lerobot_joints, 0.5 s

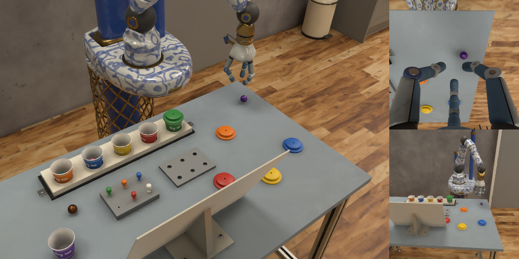R joints -27 19 9 119 -4 42 -23, 380 218 120, 0 1 -100, 48 88 1, 36, tips 0 -26 146, 22 13 146, -22 13 146. Torso joints 582. Base. Camera 1257 -664 949, -59 46 -66, 59 81 4
{"j1.pos": -26.6, "j2.pos": 19.0, "j3.pos": 8.7, "j4.pos": 119.5, "j5.pos": -4.0, "j6.pos": 41.5, "j7.pos": -23.2, "grip.pos": 26, "thumb_x.pos": 0.0, "thumb_y.pos": -26.4, "thumb_z.pos": 146.2, "index_x.pos": 22.4, "index_y.pos": 13.2, "index_z.pos": 146.2, "middle_x.pos": -22.5, "middle_y.pos": 13.2, "middle_z.pos": 146.4, "t1.pos": 581.6, "forward.pos": 0.0, "left.pos": 0.0, "turn_left.pos": 0.0}

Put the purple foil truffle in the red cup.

{"j1.pos": -31.0, "j2.pos": 29.0, "j3.pos": 8.1, "j4.pos": 117.0, "j5.pos": -6.7, "j6.pos": 34.2, "j7.pos": -17.5, "grip.pos": 41, "thumb_x.pos": 0.0, "thumb_y.pos": -36.8, "thumb_z.pos": 146.2, "index_x.pos": 32.4, "index_y.pos": 18.6, "index_z.pos": 146.2, "middle_x.pos": -31.3, "middle_y.pos": 17.7, "middle_z.pos": 146.4, "t1.pos": 581.6, "forward.pos": 0.0, "left.pos": -0.2, "turn_left.pos": 0.0}
